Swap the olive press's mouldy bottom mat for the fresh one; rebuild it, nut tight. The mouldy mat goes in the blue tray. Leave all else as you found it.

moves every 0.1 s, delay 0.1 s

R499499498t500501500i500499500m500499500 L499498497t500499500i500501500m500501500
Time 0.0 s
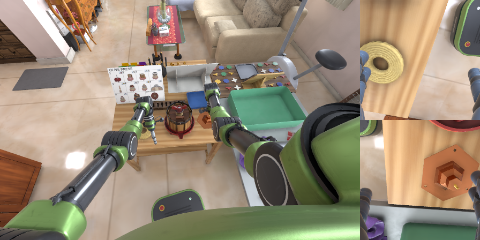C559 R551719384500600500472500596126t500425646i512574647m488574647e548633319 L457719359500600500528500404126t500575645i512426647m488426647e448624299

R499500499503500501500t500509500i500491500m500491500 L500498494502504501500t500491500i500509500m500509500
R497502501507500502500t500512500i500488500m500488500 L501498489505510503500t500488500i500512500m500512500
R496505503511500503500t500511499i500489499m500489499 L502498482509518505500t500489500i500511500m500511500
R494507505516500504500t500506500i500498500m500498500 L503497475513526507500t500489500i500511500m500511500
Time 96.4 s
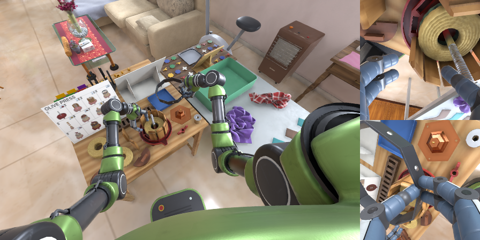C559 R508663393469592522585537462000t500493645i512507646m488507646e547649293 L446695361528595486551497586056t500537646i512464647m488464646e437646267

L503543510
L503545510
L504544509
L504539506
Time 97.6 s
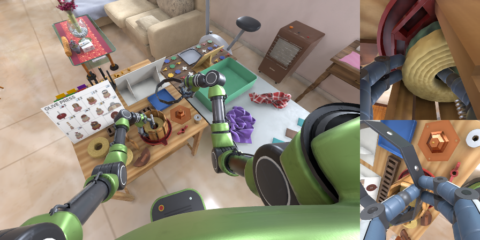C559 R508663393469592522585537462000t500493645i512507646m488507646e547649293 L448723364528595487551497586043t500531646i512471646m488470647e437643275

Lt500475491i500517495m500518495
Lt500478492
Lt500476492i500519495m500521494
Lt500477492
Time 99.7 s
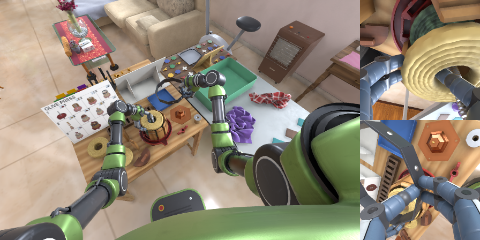C559 R508663393469593522585537462000t500493645i512507646m488507646e547649293 L448697364528595487551497586037t500527644i512474646m488472646e438645270

L496447497500499500500
L490457495500497500500
L475472488500493500500
L459485481500488499500
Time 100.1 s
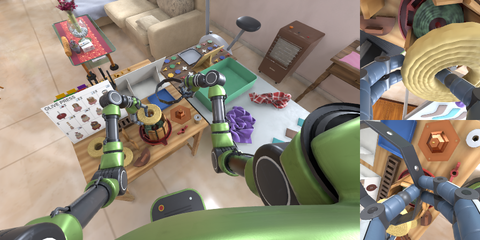C559 R508663393469593522585537462000t500493645i512507646m488507646e547649293 L447682363528595487550497587037t500527644i512474646m488472646e437645271

L445494475500483499500
L437498472500480499500
L434500471500479500500
L434503470500479500500
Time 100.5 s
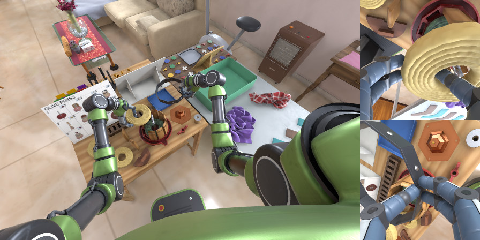C559 R508663393469592522585537462000t500493645i512507646m488507646e547649293 L432678357530595492535497594037t500527644i512474646m488472646e433647264

L435510471500479500500
L437517472500478500500
L440527473500478500500
L444534474500477501500
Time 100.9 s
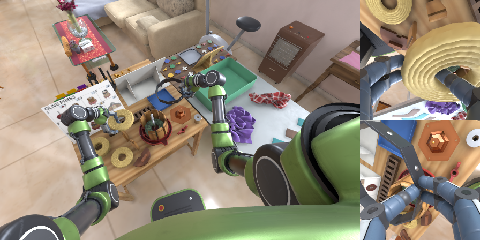C559 R508663393469592522585537462000t500493645i512507646m488507646e547649293 L410681348532595499511497599037t500527644i512474646m488472646e430650256

L447541475500477501500
L450545477500478501500
L451548477500479501500t500478493i500519494m500521494
L452548478501479501500
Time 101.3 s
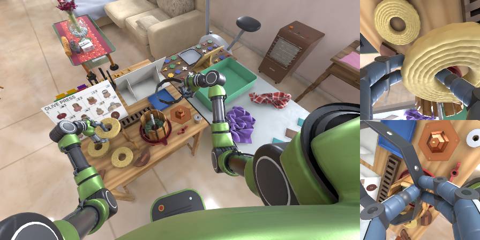C559 R508663393469593522585537462000t500493645i512507646m488507646e548649293 L392694340531595507484498599037t500527644i512474646m488472646e429651250

L452548478501478501500
L453548478501479501500
L459547481500481501500
L468544485500485501500
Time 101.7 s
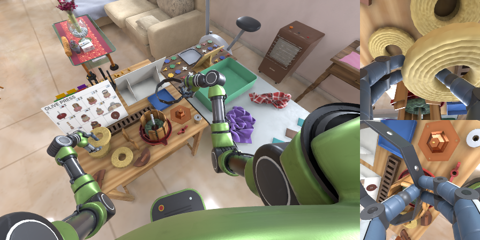C559 R508663393469593522585537462000t500493645i512507646m488507646e548649293 L376710334528595514461498592037t500527644i512474646m488472646e427651247

L480542490
L490540495
L497533497
L499524499501499501500
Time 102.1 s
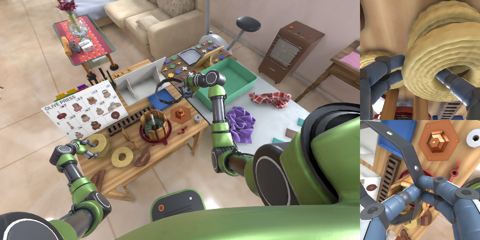C559 R508663393469593522585537462000t500493645i512507646m488507646e548649293 L367725330526595518449498586037t500527644i512474646m488472646e424650249

L500513499
hold
hold
hold
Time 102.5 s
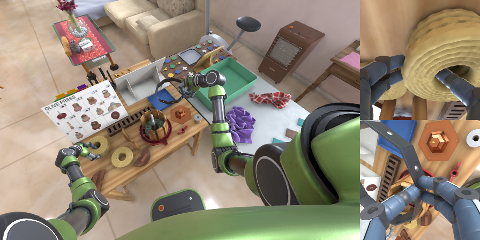C559 R508663393469593522585537462000t500493645i512507646m488507646e548649293 L367732330526595518449498586037t500527644i512474646m488472646e422650250

hold
hold
L502499499
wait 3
R505498485 L501499500t500483495i500514496m500516496
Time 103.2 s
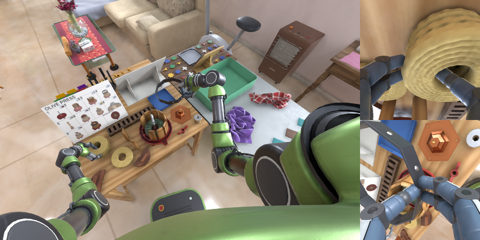C559 R508663393469593522585537462000t500493645i512507646m488507646e548649293 L367732330526595518449497586037t500527644i512474646m488472646e422650250

R509498469 L501498500t500494499i500505499m500505499
R515499452 L501491499t500501500i500499500m500499500
R518498441 L501482498t500502500i500498500m500498500
R519498435 L502470498t500503500i500497500m500497500
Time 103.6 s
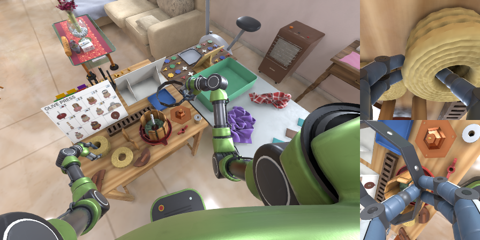C559 R510663385469592523585537462000t500493645i512507646m488507646e549651286 L367732330526595518449497586040t500529645i512473646m488471646e422650249

R520498434 L505461500500501500500t500499500i500500499m500500499
R518499440 L517458506500507500500t500504500i500495500m500495500
R515499450 L530460512500513500500t500506500i500493500m500495500
R509499467 L544461517500519500500i500493501m500495501
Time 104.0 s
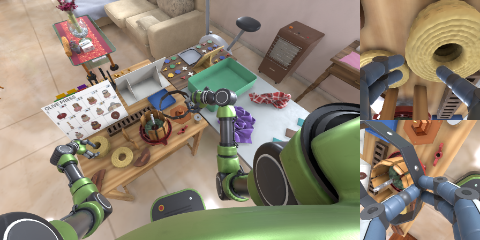C559 R516662363469592523585538462000t500493645i512507646m488507646e551655264 L370719332526595518452497588046t500532645i512469646m488468646e426651248

R505499483 L552461520500522500500t500504501
L557461522500524500500
L559461522500525500500m500499500
L559463522500526499500
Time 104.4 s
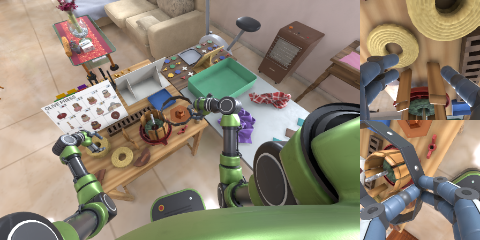C559 R518663357469592523585537462000t500493645i512507646m488507646e551655260 L386706338528595511475497597056t500537646i512464646m488464647e430652248

L560466522500526499500
L561472523500526499500
L564478524500525499500
L566485525500525499500
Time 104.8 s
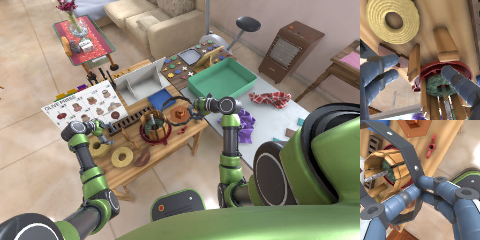C559 R518663357469593522585537462000t500493645i512507646m488507646e550655260 L404697344530595503501497600056t500537646i512464646m488464647e431651251

L568491526500525499500
L569496526500525499500
L568497526500524499500
L562498522500522500500
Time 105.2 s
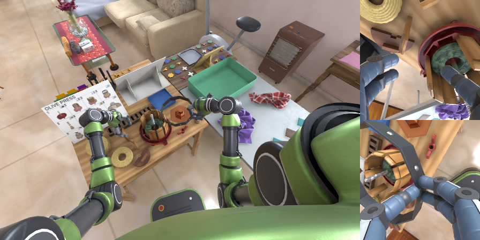C559 R518663357469593522585537462000t500493645i512507646m488507646e550655260 L426693353530595494529497596056t500537646i512464646m488464647e433650259

L553499519500518500500
L535499512501512500500
L518499505501506499500
hold
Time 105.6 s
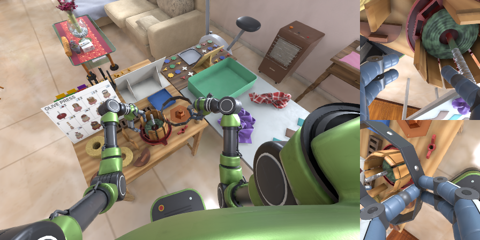C559 R518663357469593522585537462000t500493645i512507646m488507646e550655259 L444693360527595487549498587056t500537646i512464646m488464647e437647267

L501499499
hold
L500499499500500500500
L500506500
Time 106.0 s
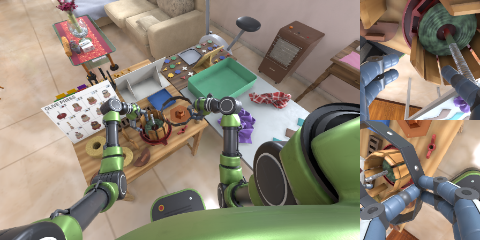C559 R518662357469592522585537462000t500493645i512507646m488507646e550655260 L445693360528595487551497586056t500537646i512464646m488464647e437647268

L501518503
L502530505
L503539507
L503543508
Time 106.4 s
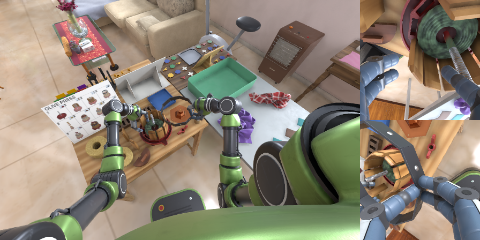C559 R518663357469592522585537462000t500493645i512507646m488507646e550655260 L445698361528595486551497586056t500537646i512464646m488464647e437646269

L503545508
L503544508
L503542507
L503538505
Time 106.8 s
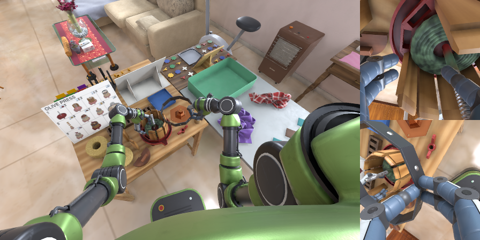C559 R518663357469592522585537462000t500493645i512507646m488507646e550655260 L447713364528595486551498586056t500537646i512464646m488464647e437644273

L503533502
L503526499500500500500
L502520495
L502513494t500491500i500508500m500508500
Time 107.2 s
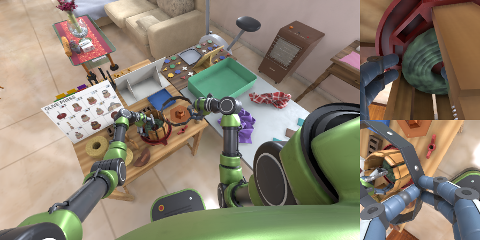C559 R518663357469592522585537462000t500493645i512507646m488507646e550655259 L448725366528595486551498586056t500537646i512464646m488464647e436641279

L502507494t500488500i500512500m500512500
L503503495t500488500i500512500m500512500
L502500496t500498499i500499500m500500499
Lt500489496i500504498m500507498
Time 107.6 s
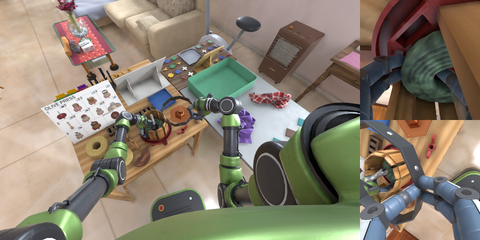C559 R518663357469592522585537462000t500493645i512507646m488507646e550655259 L448728365528595486551498586041t500530646i512473647m488470647e436640279

Lt500480492i500512496m500514496
Lt500479492i500515496m500517496
Lt500479492i500517495m500519495
hold
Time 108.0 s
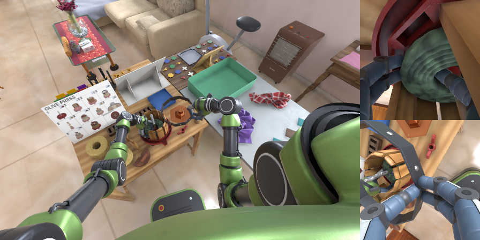C559 R518663357469592522585537462000t500493645i512507646m488507646e550655259 L448728364528595486551498586038t500526644i512472646m488471646e436641278

Lt500477492i500520494m500521494
hold
L499498499
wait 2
L500495498
L500490498
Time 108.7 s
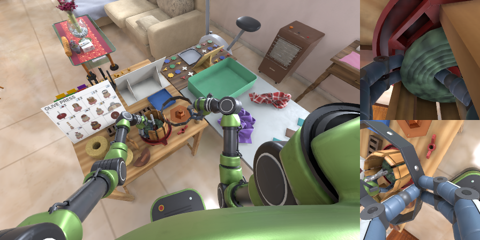C559 R518663357469592522585537462000t500493645i512507646m488507646e550655259 L448728364528595486551498586037t500526644i512472646m488471646e436641278

L500481498
L500472499
L500462499
L500452499
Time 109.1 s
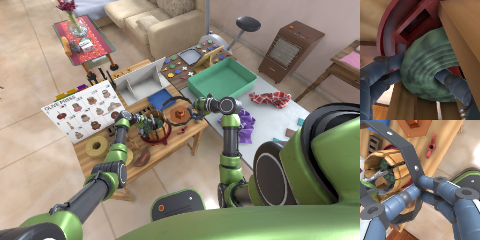C559 R518663357469593522585537462000t500493645i512507646m488507646e550655259 L448724364528595486551498586037t500526644i512472646m488471646e437642276

L500447499
L500445499
L500445499
L500445499
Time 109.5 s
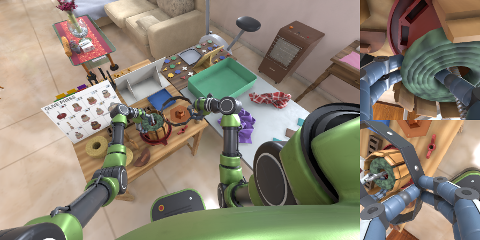C559 R518663357469592522585537462000t500493645i512507646m488507646e550655259 L448708364528595486551498586037t500526644i512472646m488471646e437645272

L500444499
L500445499
L500449499
L500454499
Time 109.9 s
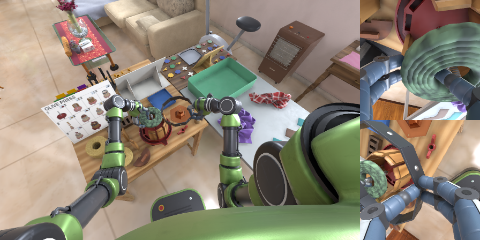C559 R518663357469592522585537462000t500493645i512507646m488507646e550655259 L448690364528595486551498586037t500526644i512472646m488471646e438645271

L500469498
L500483498
Lt500478493i500520494m500521494
hold
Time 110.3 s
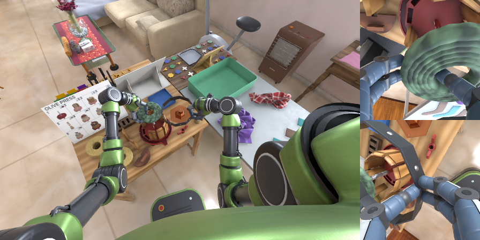C559 R518663357469592522585537462000t500493645i512507646m488507646e550655259 L448679364528595486551498586037t500526644i512472646m488471646e437644273

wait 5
L500499499
hold
hold
hold
B501499497
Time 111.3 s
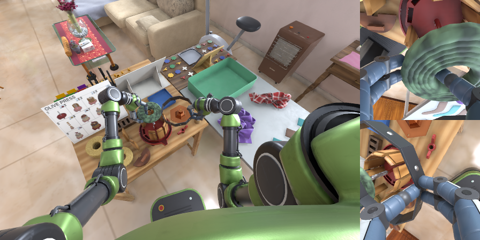C559 R518663357469592522585537462000t500493645i512507646m488507646e550655259 L448678364528595486551498586037t500527644i512473646m488472646e437644273

B505497490
B511494479
B516491467
B521488455
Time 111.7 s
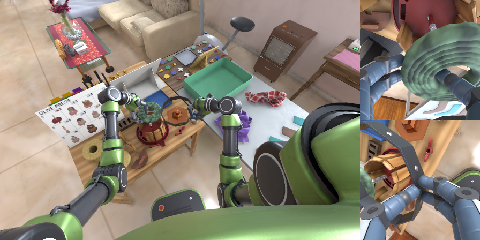C559 R518662358470592523585537462000t500493645i512507646m488507646e550655261 L449678365528595486551498586037t500527644i512473646m488472646e437644273

B526485446
B530483438
B532481431
B534479426
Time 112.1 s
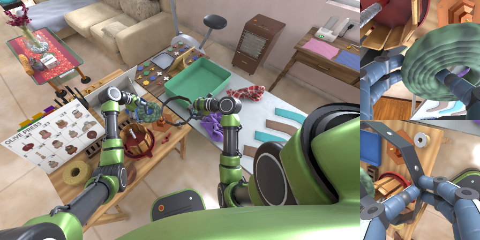C559 R518663357469593522585537462000t500493645i512507646m488507646e551655259 L449679364528595486551498586037t500527644i512473646m488472646e438644273

L501498497501500500500 B536478422
B537477420
B537477421
B536477423
